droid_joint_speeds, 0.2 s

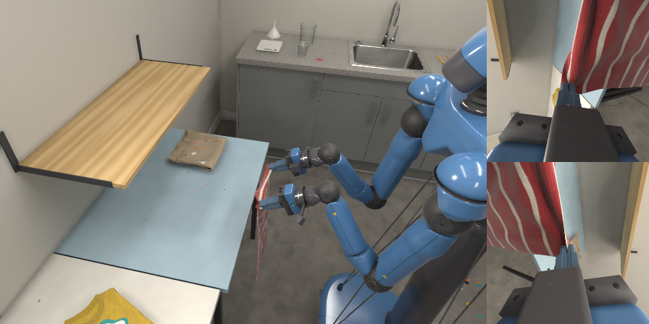R joints -16 3 138 -15 -81 -80, 547 -137 1007, 88 0 -47, 47 0 88, 3. L joints -29 6 134 -26 -82 -72, 546 67 1007, 88 0 -47, -47 0 -88, 2. Torso joints 582. Base. Camera 456 893 1851, 15 -77 -62, -98 -22 2

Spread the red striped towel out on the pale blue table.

[0.00, -0.01, 0.01, 0.00, 0.00, 0.00, 1.00, -0.01, 0.00, 0.01, -0.01, -0.01, 0.00, 0.99, 0.000, 0.100, 0.005, 0.00]
